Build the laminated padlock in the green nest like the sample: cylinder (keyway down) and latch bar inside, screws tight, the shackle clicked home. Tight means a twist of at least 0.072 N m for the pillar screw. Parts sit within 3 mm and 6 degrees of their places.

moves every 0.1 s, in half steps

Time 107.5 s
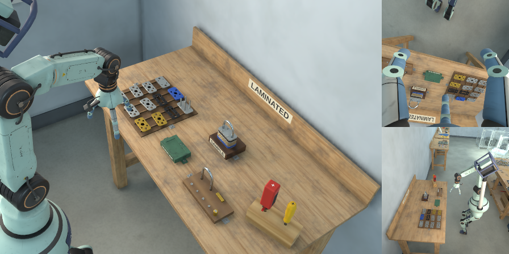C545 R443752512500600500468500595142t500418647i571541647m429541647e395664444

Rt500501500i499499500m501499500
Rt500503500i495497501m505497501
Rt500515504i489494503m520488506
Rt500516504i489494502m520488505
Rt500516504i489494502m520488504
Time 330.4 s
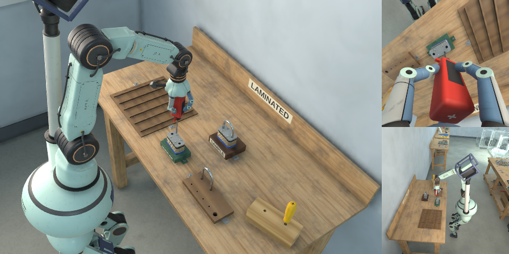C545 R500767547501600501549498587037t500479644i525515646m474512645e436667499

R498484486500526500500t500521489m543490475
R497490482500532500500
R497496482500534500500i459481472m539487476
R499498482500536500500
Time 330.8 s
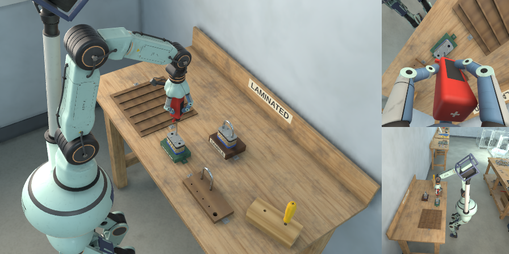C545 R499766543501600501568498573037t500479644i529512646m477515645e434666497

R499498480500536500500
R499498480500536500500i457483471m537485476
R499498480500538500500
R499498482500536500500t501520489i456484471
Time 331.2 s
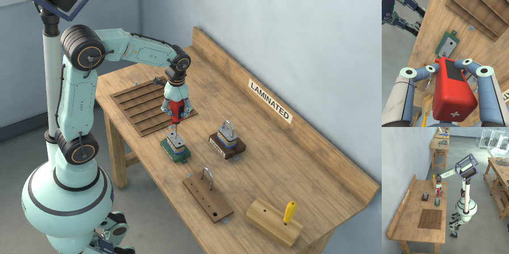C545 R499766539501600501586498551037t500479644i529512646m477515645e432665496

R498500484500530500500
R497502488498522501500t501520490i457485472m537484476
R498502494498512501500
hold
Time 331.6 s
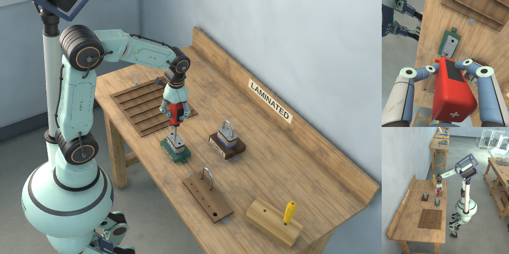C545 R499766537501600500592499539037t500479644i528514646m476513645e431665495

Rt501519490i457484471
hold
hold
R499498498504500499500
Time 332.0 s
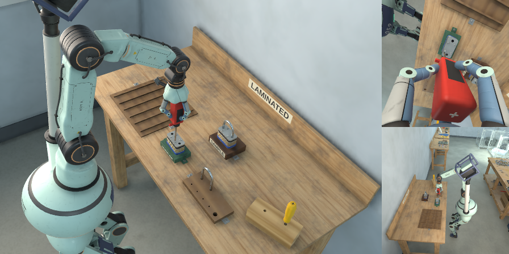C545 R499766537501600500592499539037t500479644i527514646m476513645e431665495

R497498495506500498500
R497498495508500498500t501519491i457484471
R497500495507500496500
hold
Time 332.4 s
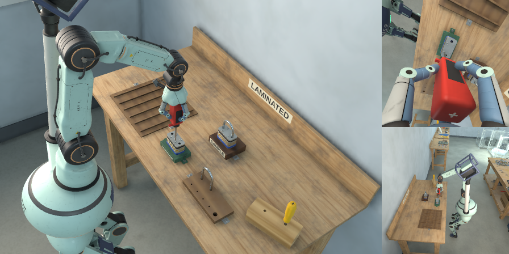C545 R498767536503600505592495539037t500479645i526515646m475512645e429665494

Rt501518491m539487476
hold
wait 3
R498500499
R498502499t501518492m540488476
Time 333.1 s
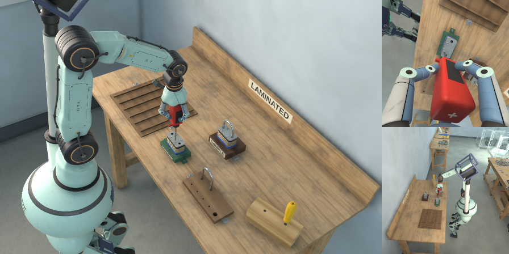C545 R498767536503600505592495539037t500479645i526515646m475512645e428665493

R499504498t501517492m540489476
R499504498
R500504500
R500506500
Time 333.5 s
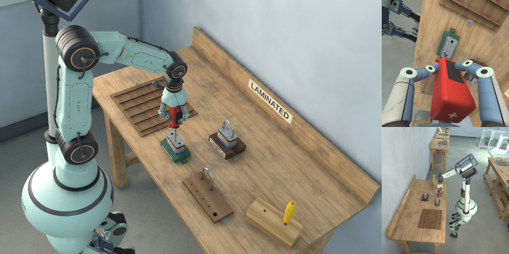C545 R498768535504600505592495539037t500479645i526515646m475512645e429665494

R500506500
R500508500
R500510500
R500512500t501516492i459484473m541489476
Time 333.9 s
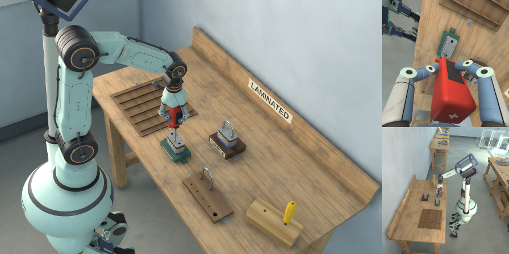C545 R498768535504600505592494539037t500479645i526515645m475512645e429665494

hold
hold
hold
Rt501515493m541489476
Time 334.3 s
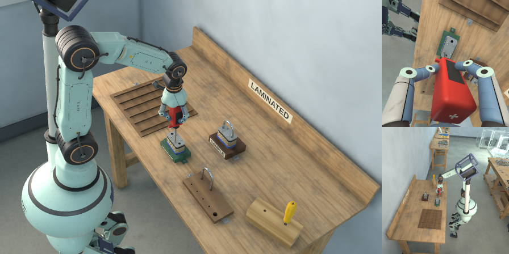C545 R498768535504600506592494539037t500479645i526515645m475512645e429665494

hold
hold
hold
Rt501515493i458485472m541490475
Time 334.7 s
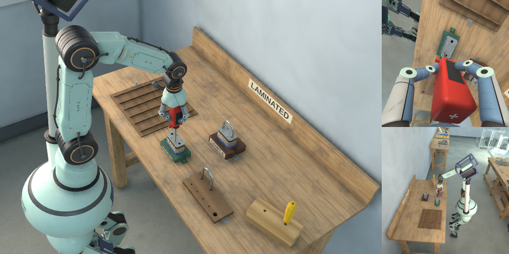C545 R498768535504600505592494539037t500479645i526515645m475512645e429665494

R498510501t501515493
Rt501515493
R500510500t501514493
Rt501514494m541490476
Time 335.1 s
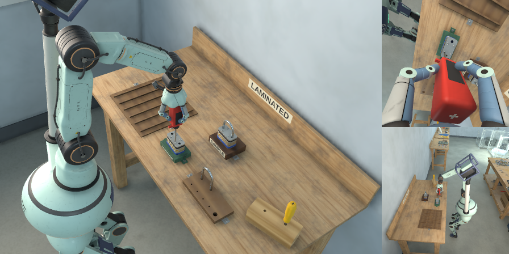C545 R498768535504600505592494539037t500479645i526515645m475513645e429665494

Rt501514494
Rt501514494
Rt501514494
Rt501514494
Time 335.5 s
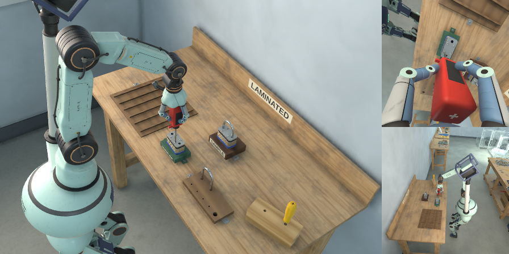C545 R498769535504600505592494539037t500479645i526515645m475513645e429665494

Rt501514494
R500510500t501513494
Rt501513494m541491476
Rt501513494
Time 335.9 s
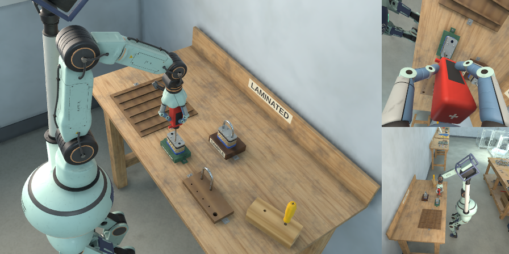C545 R498769535504600506592494539037t500479645i526515645m475513645e429665494

Rt501513495
Rt502513495
Rt502513495
Rt502513494
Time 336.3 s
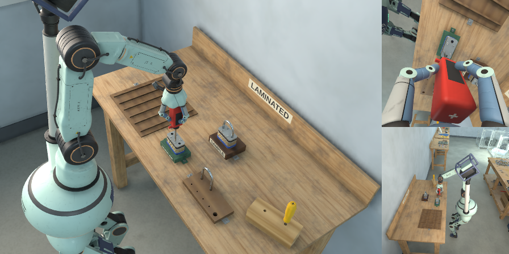C545 R498769535504600505592494539037t500479645i526515645m475513645e429665494

Rt502513494
Rt502513494i457486471
R501508502t502513494
Rt502513494
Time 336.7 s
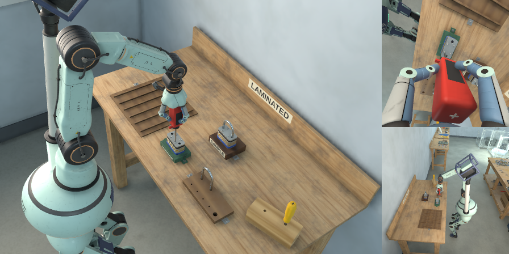C545 R498769535504600505592494539037t500479645i527514645m476514645e429665494

Rt502512495m540489476
R500508500t502512495i455488471m539487476
Rt502512495i453490471m538485476
Rt502511495i452492470m536482476
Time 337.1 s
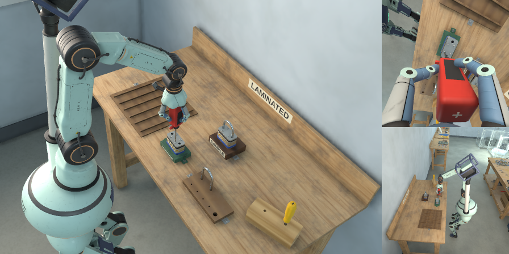C545 R498769535504600506591494540038t500480644i532509645m481520645e429665494

Rt502511496i450494471m534480477
Rt502511495m532478477
Rt502511495i449496470m531477477
Rt503511495i448497471m530476477
Rt503512495m530475477
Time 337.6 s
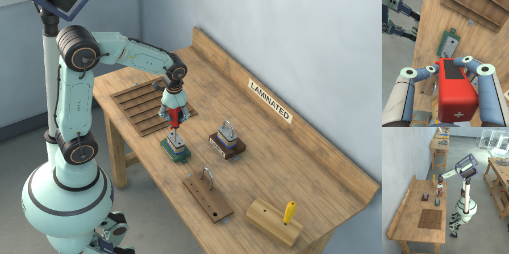C545 R498769535504600506591494541038t500480644i533508645m482521644e429665494

R499502502t503512495i448498471
R498498501501502502500t503512494m530474477
R500496500501490502500t503513494
R502496499500476500500t503514494m530474477
R502496499499468498500t503514493i448498471m530475477
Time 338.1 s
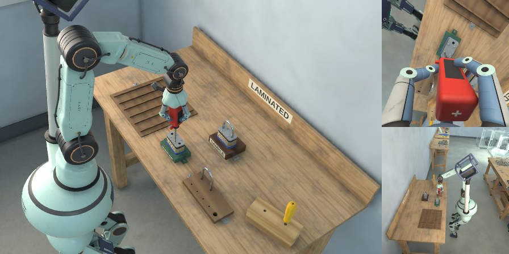C545 R498769535502600505586495550037t500479645i531510645m480517645e430665494

R501496498502468499500t503515493
R503496497502468499500t503516493
R503496497500466500500t503516492i453493471m535481476
R501496498500466500500t503516492m537483476
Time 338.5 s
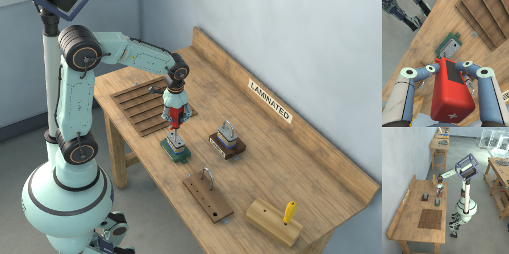C545 R498769535501600506570495572037t500479645i524516645m473511646e430665494

R502496499500466500500t503515492i456488470m540485475
R504494499500466500500t502515493i457485470m542487476
R504494499502468499500t502515493i459482469m543490476
R502494499502476499500t502514493i461480469m546492475
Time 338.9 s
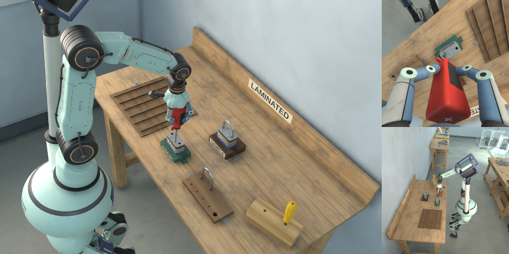C545 R499769535500600506551496586037t500480645i517521644m468506646e431665495

R500492500500482500500t502514493i464478470m547495475
R500496500501488502500t502514493i466478472m548496474
R500498500501494502500t502513493i467478473m549497474
R500500500500498500500t501513493i467477473m549498474
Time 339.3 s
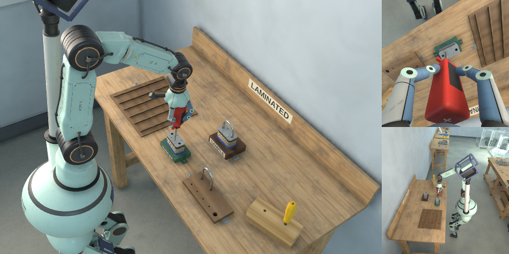C545 R499768535498600506540495592037t500480645i517520644m468506646e432665495

Rt501513494i467477474m549498474
Rt501514494i468478475m549499474
hold
R501496498t501515493m547495474
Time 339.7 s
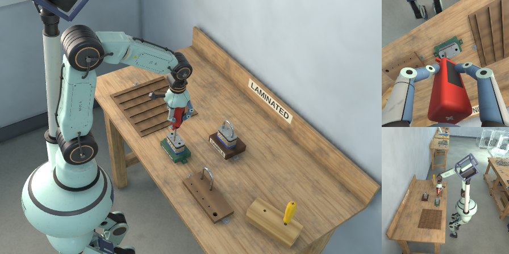C545 R499768535498600506540495592037t500479645i523516645m472512646e432665495

R513486486t501515493
R530476471500502500500t501514493i460484474
R548478456500504500500t501514493m543490474
R562488444500506500500t501514493
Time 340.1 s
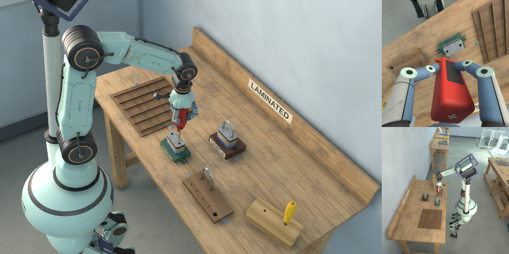C545 R505765529498600506541495591037t500479645i526514645m475514646e433665495

R574496435498508499500t501514493i459486474
R579498430498508499500t501514494m542489474
R580500429498508499500t501514494
R580500427498508499500t501514494
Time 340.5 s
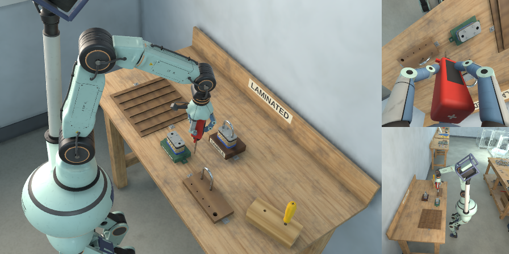C545 R522764514499600505546496589037t500479645i526514645m475514646e443668496

R580500427498508499500t501514494
R582500427498508499500t501513494
R582500428498508499500t501513494i459486474
R580500429498508499500t501513493
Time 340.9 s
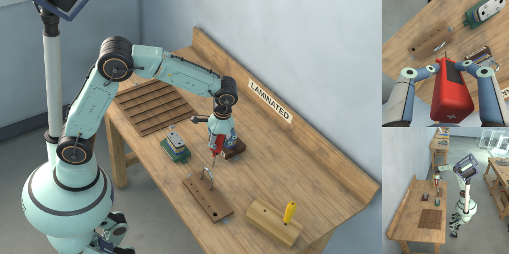C545 R539765498499600505551497586037t500479645i526514645m475514646e457674494

R580500427498508499500t501513493m543489473
R580500427498508499500t502513494i458487474
R582500427498508499500t502513494
R582500427499508498500t502513494
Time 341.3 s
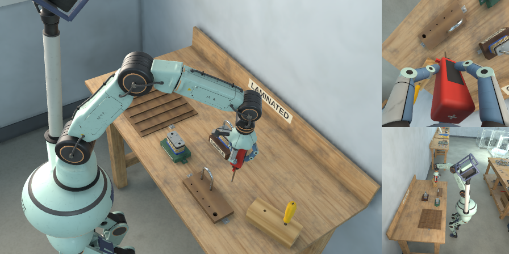C545 R556765481499600503557498582037t500480645i526514645m474514646e472683488

R580500427499508498500t502513494
R579500430498508499500t502512494
R574502435497508497500t502512494i458487473
R568506438497506497500t502512494
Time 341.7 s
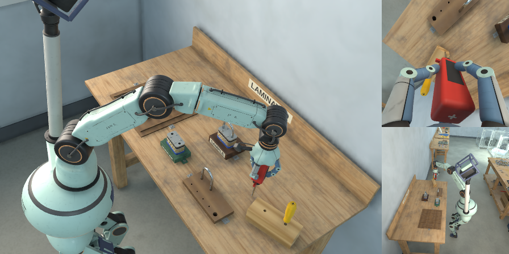C545 R573765466500600503561498579037t500479645i526514645m474514646e487698480

R556514452499504498500t502512494
R539520467499504498500t502512494m542488473
R519512485t502512494
R505502495t502512494i458488473
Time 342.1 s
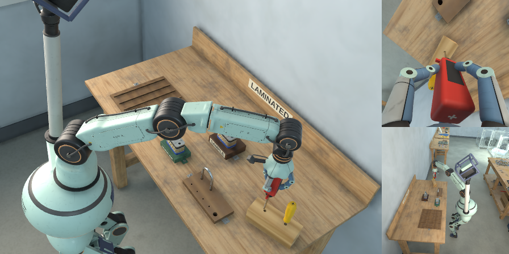C545 R581769458500600502563498577037t500480645i525515645m474513646e496712475

Rt502512495
Rt502512495
Rt502512495
Rt502512494
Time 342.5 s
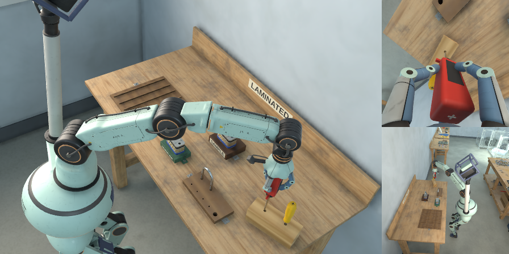C545 R581769458500600502563498577037t500479645i525515645m474513646e496712475

Rt502512494
Rt502512494i458487473m543489473
Rt502511495
R499502498501500498500t502511495
R498506499501500496500t502511495
R495510497t502511495
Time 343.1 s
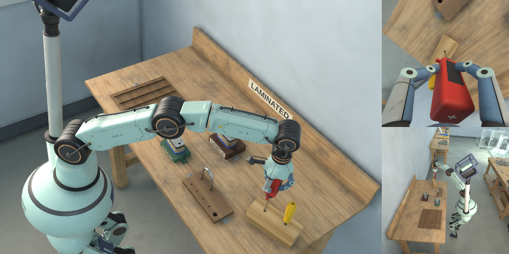C545 R581770458502600502563497577037t500480645i525515645m474513646e495710475

R498514499t502511495
R500526500t502511495
R500538500t502511495
R500548500t502511495
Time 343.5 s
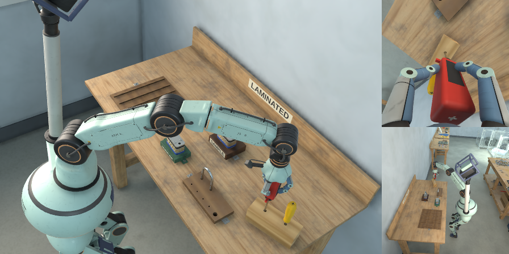C545 R581774457503600502563496577037t500480645i525516645m474513646e494709475

R500564500t502511495
R500544500t502511495
R498530501t502511495
R498514501t502511495
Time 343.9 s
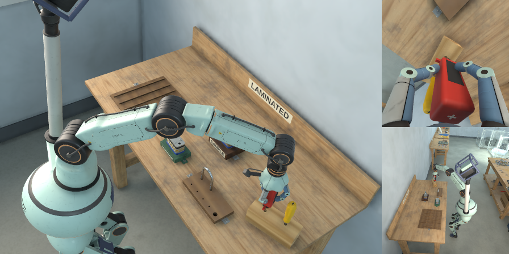C545 R581786457502600502563497577037t500479645i525516645m474513646e495710475

Rt502511495
R500498500t502511495
Rt502511495
Rt501508497i466486481m535488481
R500498500t500503499i487496496m513496496
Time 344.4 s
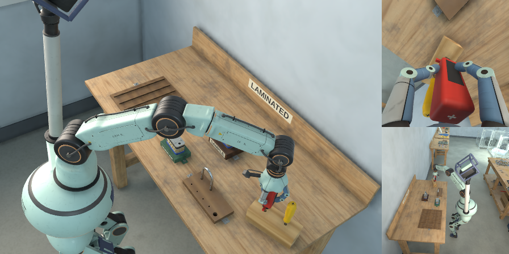C545 R581786457502600502563497577037t500479645i525515645m474512646e496710475

Rt500499500i501501500m500501500
Rt500498499i503502500m498503500
Rt500496500i504503500m497504500
Rt500480501i514508501m488510500
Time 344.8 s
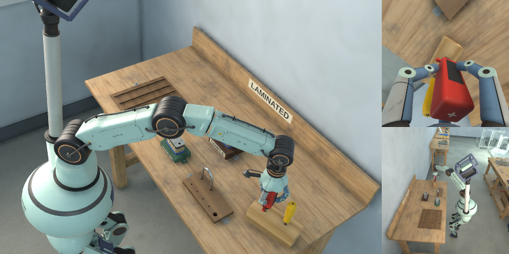C545 R581786457502600502563497577044t500476645i528517646m471514646e496710475

Ri514508501m488510500
Ri508504501m493506500
Rt500494500i501500500m499502500
hold
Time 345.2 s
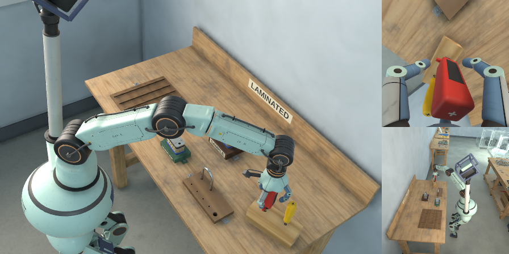C545 R581786457502600502563497577072t500457646i539523647m461522646e496710475

hold
hold
R500472500
R500442500
R498420501
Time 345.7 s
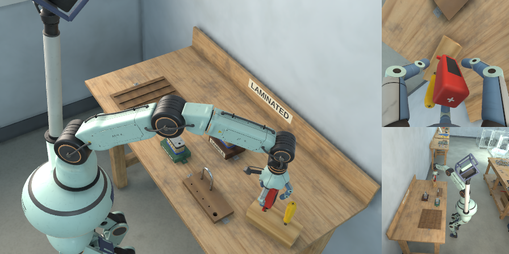C545 R581780457503600502563497577072t500457646i538522647m462522646e495709475

R497416503
R485422512500504500500
R467438525500506500500
R445466543501510502500
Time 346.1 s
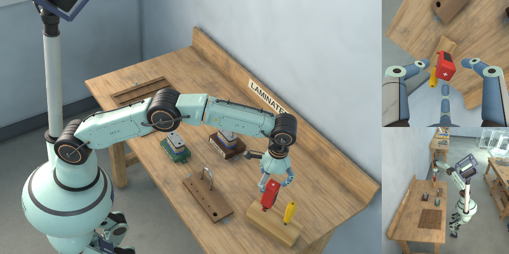C545 R578764460503600502565496576072t500457646i538522647m462522646e491703477

R426498557499514502500
R417520563499514502500
R416526566501514502500
R416530566501516502500
